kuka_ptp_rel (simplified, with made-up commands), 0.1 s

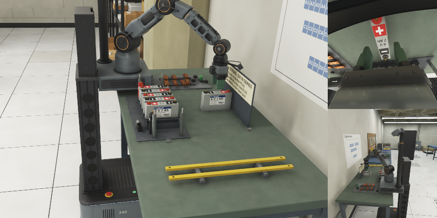R joints 38 41 86 0 53 -37, 474 -319 137, 0 0 -100, 0 -100 0, 54. Torso joints 579. Base. Camera -141 -1825 739, 20 88 -42, 98 -21 4

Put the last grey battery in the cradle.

PTP_REL {A1 0.00, A2 0.92, A3 0.39, A4 -0.01, A5 -1.34, A6 0.02}
